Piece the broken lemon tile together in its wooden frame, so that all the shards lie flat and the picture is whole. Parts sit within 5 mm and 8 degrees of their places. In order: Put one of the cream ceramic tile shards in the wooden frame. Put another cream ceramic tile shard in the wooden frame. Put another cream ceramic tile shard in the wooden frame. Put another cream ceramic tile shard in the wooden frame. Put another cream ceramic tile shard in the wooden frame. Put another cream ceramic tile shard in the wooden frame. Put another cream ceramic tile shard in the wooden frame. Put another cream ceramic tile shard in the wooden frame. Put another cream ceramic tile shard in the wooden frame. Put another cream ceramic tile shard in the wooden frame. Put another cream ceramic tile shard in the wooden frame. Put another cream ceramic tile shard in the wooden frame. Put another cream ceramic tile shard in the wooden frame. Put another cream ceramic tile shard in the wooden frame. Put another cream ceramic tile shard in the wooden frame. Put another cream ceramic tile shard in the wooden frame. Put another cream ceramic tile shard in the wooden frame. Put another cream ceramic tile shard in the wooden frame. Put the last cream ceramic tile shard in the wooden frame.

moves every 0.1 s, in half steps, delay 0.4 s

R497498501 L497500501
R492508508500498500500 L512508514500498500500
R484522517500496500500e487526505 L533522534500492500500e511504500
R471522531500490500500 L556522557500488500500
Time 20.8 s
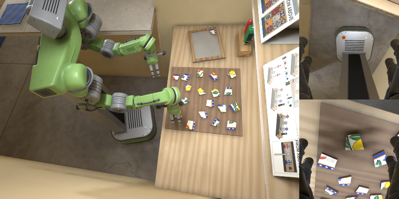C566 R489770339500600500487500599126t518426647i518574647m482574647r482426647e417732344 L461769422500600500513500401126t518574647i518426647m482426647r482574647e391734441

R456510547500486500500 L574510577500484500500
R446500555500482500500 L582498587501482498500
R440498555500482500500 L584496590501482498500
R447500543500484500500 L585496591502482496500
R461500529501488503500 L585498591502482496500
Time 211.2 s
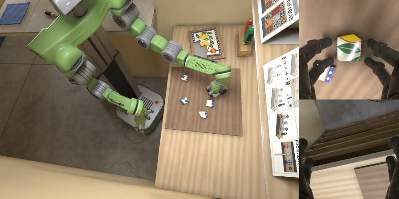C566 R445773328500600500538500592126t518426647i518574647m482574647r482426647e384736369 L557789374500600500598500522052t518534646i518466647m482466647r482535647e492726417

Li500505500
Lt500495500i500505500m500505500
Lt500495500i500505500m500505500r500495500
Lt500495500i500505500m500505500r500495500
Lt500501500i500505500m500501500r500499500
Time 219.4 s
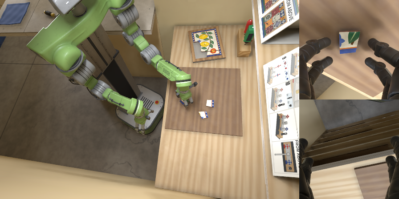C566 R445773328500600500538500592126t518426647i518574647m482574647r482426647e384736369 L506782364500600500548500412058t518537646i518463647m482463647r482537647e459736423

hold
L497524503t500495500i500505500m500505500r500495500
L494544504
L494542504t500499500i500501500m500501500r500499500
L497526501t500496499i500507499m500507499r500493499
L499512502t500499500i500502500m500501500r500498500
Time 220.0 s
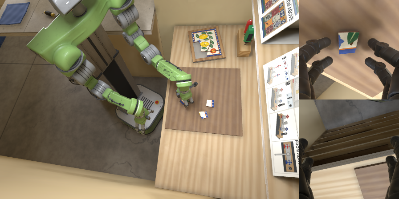C566 R445773328500600500538500592126t518426647i518574647m482574647r482426647e384736369 L506783363500600500548500412057t518537647i518463647m482463647r482537647e459737423

Lt500496499i500505499m500505499r500495499
Lt500500501i500499500m500499500r500501500
Lr500502500
Lt500499501i500502501m500502501r500498501
Lt500495500i500504501m500504501r500496501
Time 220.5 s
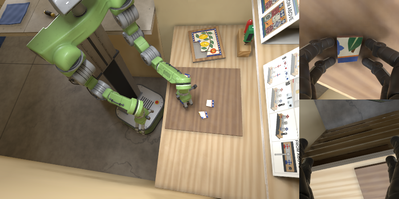C566 R445773328500600500538500592126t518426647i518574647m482574647r482426647e384736369 L506790364500600500548500412046t518531646i518470646m482470646r482530646e459740424

hold
L499504502t500494500i500505500m500505500r500495500
Lt500495500i500506500m500506500r500494500
Lt500499500r500494500
Li500501500m500501500r500494500
Lr500494499
Lt500494498i500506498m500506498r500495498
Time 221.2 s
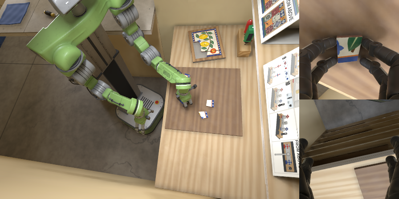C566 R445773328500600500538500592126t518426647i518574647m482574647r482426647e384736369 L506790364500600500548500412038t518526647i518472647m482472647r482527647e459740424

L498502504t500491498i500513497m500512497r500491497
L498492504t500489497i500517495m500517495r500487495
L501476507r500486495
L512460529499492497500i500515496m500515496
L525458558499482497500
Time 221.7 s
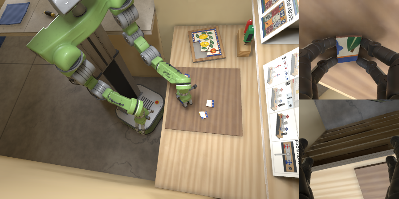C566 R445773328500600500538500592126t518426647i518574647m482574647r482426647e384736369 L506790364500600500548500412036t519524647i518473647m482474647r482521646e459740423

L540472589500474496500
L550486608500468496500
L553496616498464495500
L555500617498464495500
L555500615500466496500
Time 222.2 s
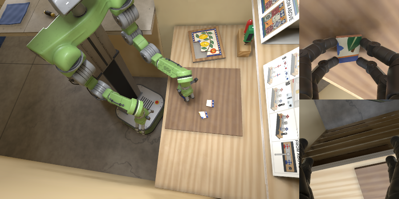C566 R445773328500600500538500592126t518426647i518574647m482574647r482426647e384736369 L510783372502600499556498417034t519524647i518474646m482475646r482521646e458738427

L555500615501466494500
L554500614499464493500
L554500614498464495500
L555500617498466495500
L555498615496466494500
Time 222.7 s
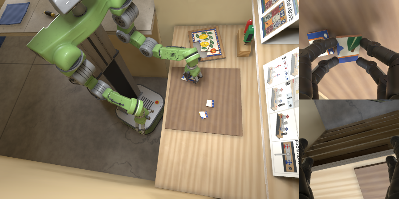C566 R445773328500600500538500592126t518426647i518574647m482574647r482426647e384736369 L524782403507600498579494439034t519524647i518474646m482475646r482521646e456741441

L551498611496466494500
L548500603498468495500
L537506581498474495500
L528510557500482496500
L513508531
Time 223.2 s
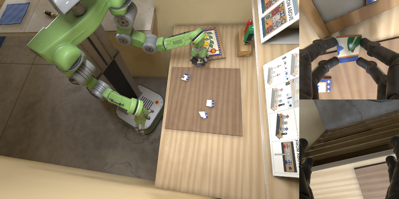C566 R445773328500600500538500592126t518426647i518574647m482574647r482426647e384736369 L539782434512599497594488468034t519524647i518474646m482475646r482521646e459743449

L502502510501496498500
Lt500491497i500513497m500512497r500488496
Lt500492498i500510498m500510498r500491497
hold
Li500511497
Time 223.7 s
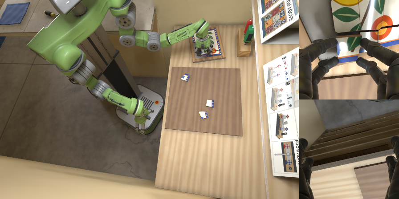C566 R445773328500600500538500592126t518426647i518574647m482574647r482426647e384736369 L547784450515599498598485485034t519524647i518474646m482475646r482521646e464744453

L497498501t500493498m500511497
L496498500
hold
hold
hold
L500510500500504500500
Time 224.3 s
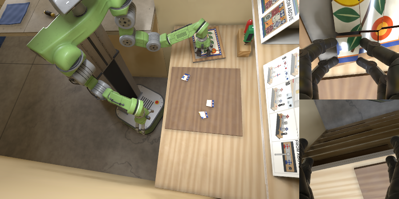C566 R445773328500600500538500592126t518426647i518574647m482574647r482426647e384736369 L547784450515599498598484485035t519524647i518473647m482474647r482521646e463744453

L500522500
L499518502
hold
L499498502
L499500502500498500500
hold
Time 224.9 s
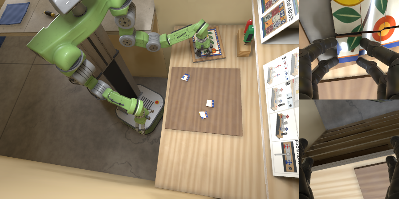C566 R445773328500600500538500592126t518426647i518574647m482574647r482426647e384736369 L547787450515599498597485483035t519524647i518473647m482475647r482521646e463746453

hold
Lt500494498i500508498m500508498r500493498
Lt500498499i500503499m500503499r500498499
Lt500501500i500499500m500499500r500501500
Lt500501500i500499500m500499500r500501500
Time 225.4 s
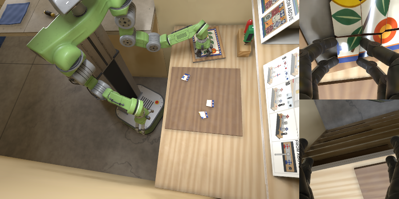C566 R445773328500600500538500592126t518426647i518574647m482574647r482426647e384736369 L547788450515599498598485484035t519524647i518473647m482475647r482521646e463746454

L498496499t500502500i500498500m500498500r500502500
L500494500t500502500i500498500m500498500r500503500
L504494500500496500500t500506500i500495500m500495500r500507500
L510496498500494500500t500508500i500494500m500494500r500510500
L510498498500496500500i500496500
L507500499
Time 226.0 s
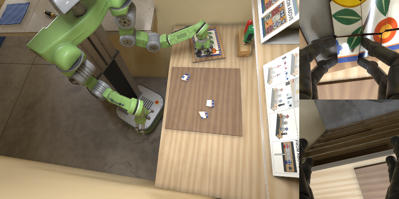C566 R445773328500600500538500592126t518426647i518574647m482574647r482426647e384736369 L547787450515599498598485484039t519526647i518471647m482472647r482523646e463746454

hold
Lr500501500
Li500501500
hold
L500496500t500503500i500498500m500497500r500503501
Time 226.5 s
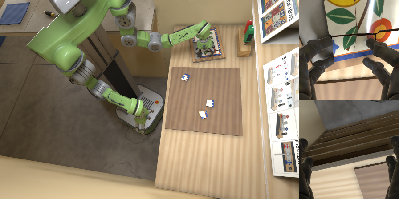C566 R445773328500600500538500592126t518426647i518574647m482574647r482426647e384736369 L550787450515599498598485487053t519534647i518465647m482466647r482533646e466745453

L500486500t500507500i500493500m500492500r500507501
L497474497i500492500r500507500
L492474473500496500500i500495500m500496500
L488482441499494502500
L486490411498492504500
L484494393498490504500
L483498386498490504500
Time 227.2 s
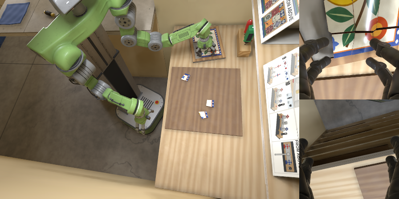C566 R445773328500600500538500592126t518426647i518574647m482574647r482426647e384736369 L550784449515599498598485488065t519540647i518459647m482459647r482539647e466744453

L481500386498490504500
L480498387498490506500
L480498387498488506500
L482498388498488504500
L482498388498490504500
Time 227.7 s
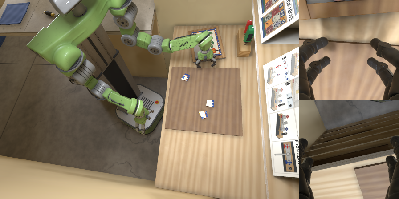C566 R445773328500600500538500592126t518426647i518574647m482574647r482426647e384736369 L546782423512599499599488496066t519541647i518459647m482459647r482541647e468743445

L481498386498490506500
L481498386498490506500
Re501502498 L482496388498490504500e522470438
L482496388498490504500e521466435
L482498388497490503500e522464433
